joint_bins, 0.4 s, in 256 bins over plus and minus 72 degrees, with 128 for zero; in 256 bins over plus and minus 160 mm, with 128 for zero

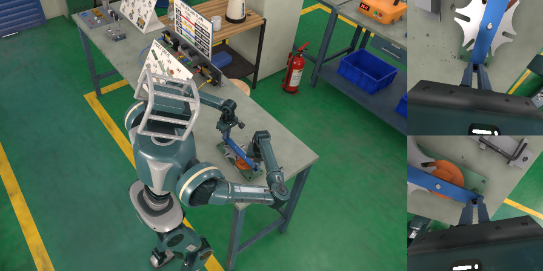R joints 68 30 -77 97 -108 94 26, 457 -110 79, -1 -1 -100, 61 -79 0, 12. L joints 72 35 -82 98 -105 90 -23, 459 134 79, 0 1 -100, -100 -8 0, 12. Torso joints 448. Base. Camera -381 -817 1467, 40 54 -74, 82 -58 1

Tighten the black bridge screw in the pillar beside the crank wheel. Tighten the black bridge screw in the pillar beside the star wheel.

122 127 136 128 124 133 204 0 132 128 123 128 131 125 49 0 128 128 128 128
